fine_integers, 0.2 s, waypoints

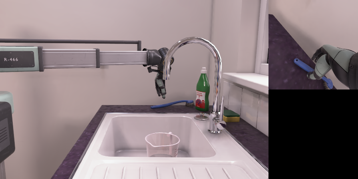R 445 -744 986, 3 -17 -98, 98 19 0, 47, tips 15 16 125, 21 77 125, 4 77 125, -12 78 121. Camera -770 -629 1228, 98 3 -17, 3 -100 0
44485,-74358,98649,19076,23191,-1745,4657,1531,1582,12474,2123,7743,12529,409,7735,12514,-1249,7800,12142

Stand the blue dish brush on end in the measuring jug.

44824,-74709,97172,19073,23187,-1746,3988,1531,2032,12424,2122,7602,12530,409,7535,12514,-1249,7400,12142
